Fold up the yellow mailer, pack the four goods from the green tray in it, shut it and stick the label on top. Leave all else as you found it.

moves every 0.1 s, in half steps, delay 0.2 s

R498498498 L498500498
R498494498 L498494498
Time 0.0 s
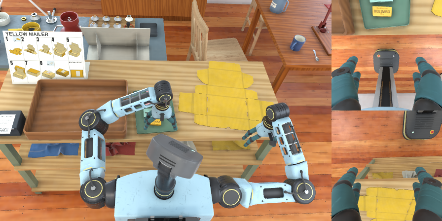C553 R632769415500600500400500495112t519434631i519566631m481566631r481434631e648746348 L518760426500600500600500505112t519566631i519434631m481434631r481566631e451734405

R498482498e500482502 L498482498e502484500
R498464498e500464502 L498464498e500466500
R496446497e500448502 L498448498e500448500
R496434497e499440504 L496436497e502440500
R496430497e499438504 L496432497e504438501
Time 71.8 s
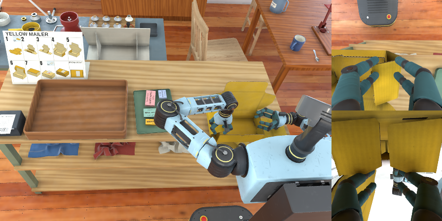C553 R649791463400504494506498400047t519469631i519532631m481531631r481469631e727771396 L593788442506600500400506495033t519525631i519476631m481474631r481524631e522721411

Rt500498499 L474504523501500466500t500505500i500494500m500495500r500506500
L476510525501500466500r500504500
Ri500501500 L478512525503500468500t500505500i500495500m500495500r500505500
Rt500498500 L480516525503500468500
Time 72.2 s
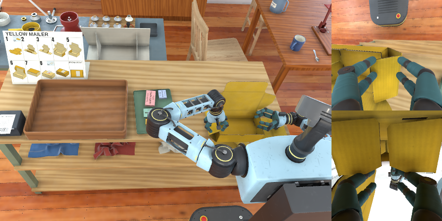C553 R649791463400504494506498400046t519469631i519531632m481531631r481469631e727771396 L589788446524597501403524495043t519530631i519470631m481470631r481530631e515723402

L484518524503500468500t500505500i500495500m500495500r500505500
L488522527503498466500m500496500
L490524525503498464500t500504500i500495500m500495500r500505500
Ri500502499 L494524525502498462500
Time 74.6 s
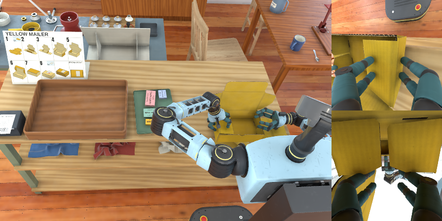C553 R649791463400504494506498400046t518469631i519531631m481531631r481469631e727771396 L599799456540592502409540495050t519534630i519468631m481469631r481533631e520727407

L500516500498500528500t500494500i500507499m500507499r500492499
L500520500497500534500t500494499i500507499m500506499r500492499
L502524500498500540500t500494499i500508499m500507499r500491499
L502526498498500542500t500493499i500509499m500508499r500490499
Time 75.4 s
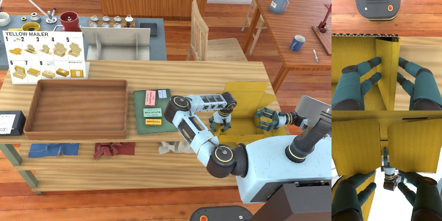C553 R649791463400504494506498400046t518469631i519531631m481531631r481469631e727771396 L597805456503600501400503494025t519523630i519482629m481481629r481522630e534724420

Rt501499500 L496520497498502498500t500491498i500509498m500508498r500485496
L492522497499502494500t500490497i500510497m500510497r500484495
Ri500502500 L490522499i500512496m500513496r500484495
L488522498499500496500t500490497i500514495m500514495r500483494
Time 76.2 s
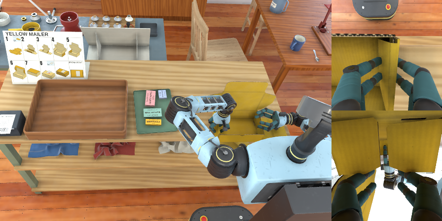C553 R649791463400504494506498400046t519468631i519530631m481531631r481469631e727771396 L596807456500600501400500494017t519517629i519484628m481484629r481517629e534725420

Li500520491m500520491r500479491
Lt500487496i500521491m500522491r500478491
Ri500503500 Lt500486495i500523490m500523490r500477490
Ri500504500 Li500524489m500524489r500476489
Rt500500499 L490520499t500485494m500525488r500475488
L490516499t500484493i500526488m500526487r500474487
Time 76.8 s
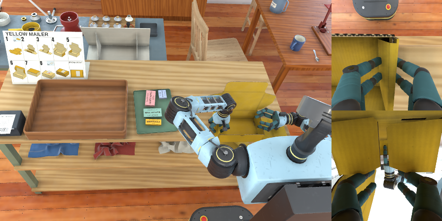C553 R649791463400504494506498400046t519468631i519530631m481531631r481469631e727771396 L596807456500600501400501494016t519517629i519484628m481484629r481517629e534725420

L490512499i500527487m500527486r500473486
L492508499t500483493i500528486m500528486r500472486
Rt500499501 L492506497t500482492i500529485m500529485r500471485
Ri500503501 L494504497i500530484m500530484r500471484e504496503
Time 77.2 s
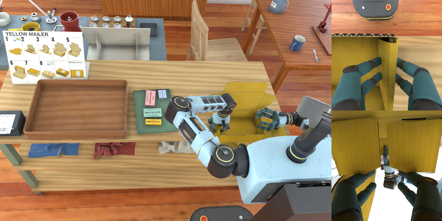C553 R649791463400504494506498400046t519470630i519531631m481531631r481469631e727771396 L596807456501600501400501494016t519516628i519484628m481484628r481516629e534725420

L496500497t500482492r500471483e504494503
Rt501499501 Li500521488m500521488r500474484
Ri500501500 Lt500485492i500522486m500522486r500473483
Ri500501500 Li500523485m500524485r500472482
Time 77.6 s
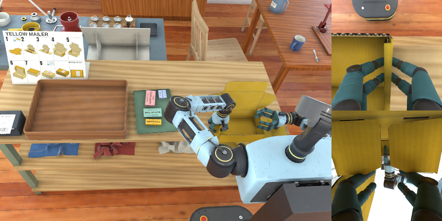C553 R649791463400504494506498400048t518469631i519533631m481531631r481469631e727771396 L595807456500600501400500494003t519511627i519492626m481492626r481511628e534724420

Rt501498500i500499500 Lt500484491i500525484m500525484r500471481
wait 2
L500504498
L500506500
L500508500
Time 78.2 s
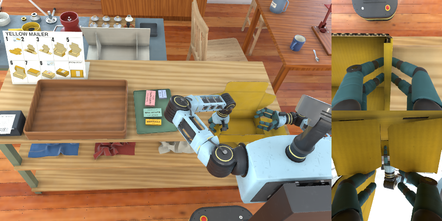C553 R649791463400504494506498400047t519469631i519532631m481531631r481469631e727771396 L595807456500600501400500494003t519511627i519492626m481492627r481511628e534724420

L500510500
Rt501499499i500500499
L500512500t500488494i500519489m500519489r500477487
Lt500496498i500507497m500507497r500492496
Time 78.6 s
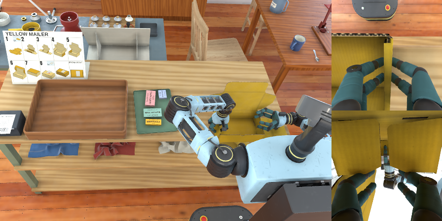C553 R649791463400504494506498400047t519469631i519531631m481531631r481469631e727771396 L595807456500600501400500494003t519511627i519492626m481492627r481511627e534724420

Lt500501500i500499500m500499500r500501500
Lt500502500i500498500m500498500r500502500
Lt500501500
Rt500499501i500501501
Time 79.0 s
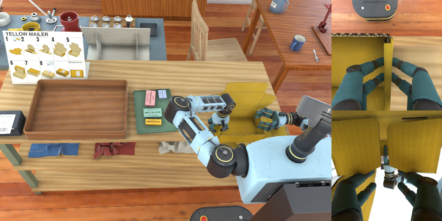C553 R649791463400504494506498400045t519469630i519530630m481531631r481469631e727771396 L595807456500600501400500494005t519512627i519491627m481491627r481512627e534724420

Rt500498501 L500500498
Lr500499500
hold
hold
Lt500499500
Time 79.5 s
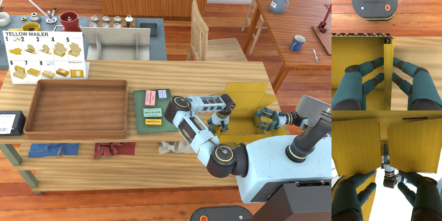C553 R649791463400504494506498400046t519469631i519531631m481531631r481469631e727771396 L595809456500600500400500494008t519513627i519489627m481489627r481514628e534725420

hold
Li500501500
L498500498r500498499
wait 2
Rt500498500 Lm500501500
hold
Lt500502500i500499500m500498500r500502500
Lt500503500i500498500
Lm500498500r500503500
Rt501498500 Lt500501500i500498499
hold
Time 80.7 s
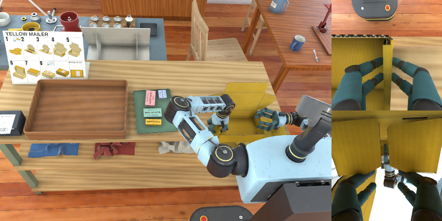C553 R649791463400504494506498400046t518469631i519531631m481531631r481469631e727771395 L595808456500600500400500494010t519514627i519488627m481488627r481514628e534725420

Lt500502501i500496501m500496501r500503501
Ri500501499 Lt500505503i500493504m500493503r500505503
Lt500506503i500492504m500492503r500506503
Lt500506503i500493503m500493503r500506503
Lm500495501r500504501
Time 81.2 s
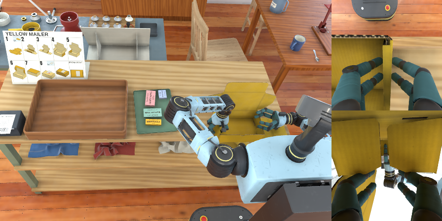C553 R649791463400504494506498400046t519469631i519531631m481531631r481469631e727771396 L595808456500600500400500494017t519517628i519484628m481484628r481518628e534725420

Li500497501m500497501
Ri500501501 Lt500501500
L500496500t500499500i500500501r500499500
L500472500t500494498i500509498m500508498r500491498
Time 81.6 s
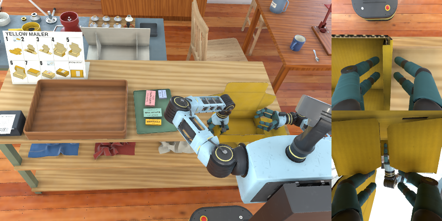C553 R649791463400504494506498400046t519469631i519531630m481531631r481469631e727771396 L595808456500600500400500494030t519523631i519477631m481477631r481523631e534725420

L498444500t500495500i500505500m500504500r500496500
L498420502m500504500r500496500
L498414502t500495499i500509497m500508498r500492498
L499428506t500498501i500502501m500503501r500498501
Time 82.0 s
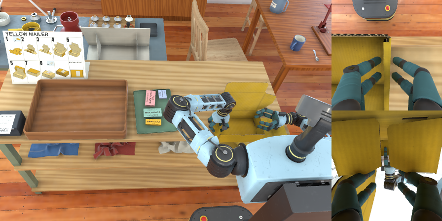C553 R649791463400504494506498400046t519469631i519531631m481531631r481469631e727771396 L595803456500600501400500494020t519519630i519482631m481481630r481518630e533723419

L499450508t500494498i500510497m500509497r500491497
Lt500498501i500501501m500501501r500499501
L499494504t500496501i500503501m500502501r500498501
L500506500t500498501i500501502m500501502r500499502
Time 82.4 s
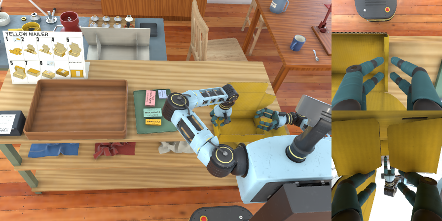C553 R649791463400504494506498400046t519469631i519531631m481531631r481469631e727771396 L594791457500600501400500494010t519514630i519488630m481487629r481513629e531718418

L500510500t500496500i500503501m500502501r500498501
L500512500t500495500i500504500m500504500r500496500
L500512500t500495500i500505500m500505500r500495500
L500514500t500495500i500505500
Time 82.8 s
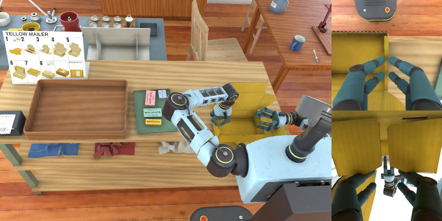C553 R649791463400504494506498400046t519469631i519531631m481531631r481469631e727771396 L594792457500600500400500494004t519511631i519490631m481489631r481511631e531718418

L500516500t500496500m500504500r500496500
L500516500t500494498i500508497m500508497r500492497
L498518500t500495497i500508496
L498520500t500494497i500509496m500508496r500492496
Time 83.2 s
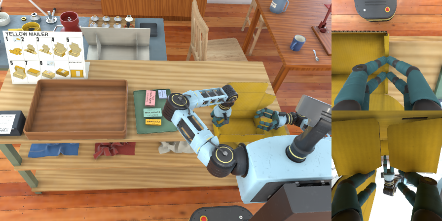C553 R649791463400504494506498400046t519469631i519531631m481531631r481469631e727771396 L594794457500600500400500494000t519506631i519494631m481493631r481507631e531719418

Lm500507497r500493497
hold
hold
R492506501t500499501i500502500 L496502499
R486502500 L498486500
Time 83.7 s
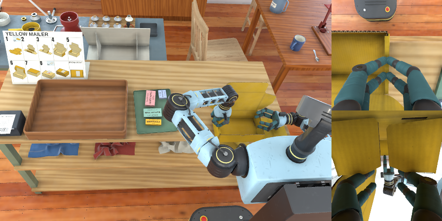C553 R649791463400504494506498400046t519468631i519530631m481531631r481469631e727771396 L595794457500600500400500494000t519505630i519494631m481494630r481505630e532719419

R482494499 L506472501t500499499i500503498m500503498r500498498e502480500
R482486497 L522464503t500508500i500494500m500493500r500507500
R488474496t501499500 L557472508t500513500i500487500m500487500r500513500
R496464497t501494499i500506500m500506500r500494500 L585490513t500513501i500487501m500487501r500513501
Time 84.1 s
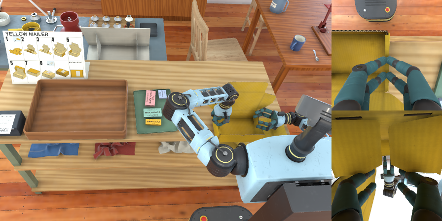C553 R647791463400504494506497400048t518468632i519532631m481531631r481469631e727771396 L595791458500600500400500494000t519506631i519494631m481493630r481506630e531718418

R513468496t500484499i500516500m500517500r500483500 L587518513
R531480493 L569544510t500503500i500495500
R555486486 L542576506
R573486483 L520600503
